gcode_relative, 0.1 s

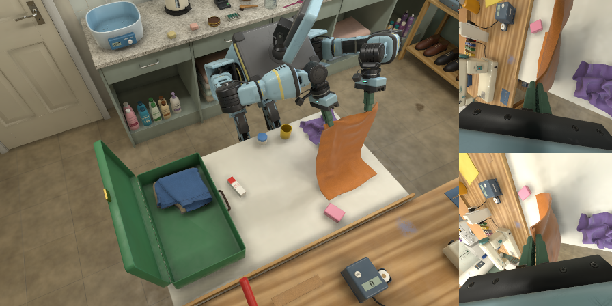R 547 -15 322, 51 16 -84, -85 -1 -52, 4. L 549 167 322, 51 -16 -85, -86 -1 -51, 3. Base. Camera 1114 -671 1240, -54 23 -81, 42 91 -3

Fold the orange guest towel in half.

T1 G91 G1 X0.6 Y-4.8 Z12.6 A0.0 B-1.0 C0.0 S0.0
T2 G91 G1 X0.2 Y-3.1 Z13.0 A-0.1 B-1.2 C-0.1 S0.0
